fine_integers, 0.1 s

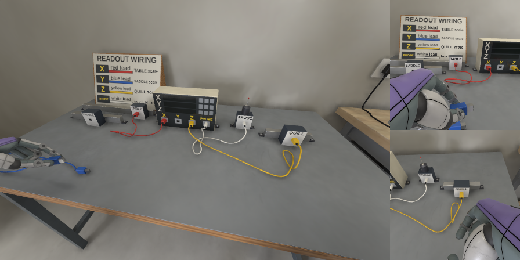R 439 -281 253, -25 56 -79, 88 -21 -43, 15, tips 17 26 107, 17 68 108, 6 44 75, -10 40 66. L 370 439 99, 28 -55 -79, -95 -26 -16, 0, tips 23 -53 121, 22 -76 128, 5 -40 64, -10 -38 58. Base. Camera 205 16 382, 80 15 -58, 19 -98 0
43885,-28067,25300,-20389,-14304,-1572,1545,1725,2563,10669,1728,6828,10798,585,4387,7460,-997,4019,6591,36956,43878,9930,21330,-17237,8585,0,2304,-5303,12144,2192,-7636,12761,518,-4049,6415,-996,-3783,5823,0,0,0

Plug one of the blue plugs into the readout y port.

43884,-28069,25301,-20389,-14304,-1573,1544,1712,2492,10668,1691,6882,10775,580,4408,7492,-997,4019,6601,36956,43872,9899,21324,-17241,8588,0,2513,-7068,11130,2048,-5618,12358,530,-4029,6442,-999,-3785,5814,12,-142,-92
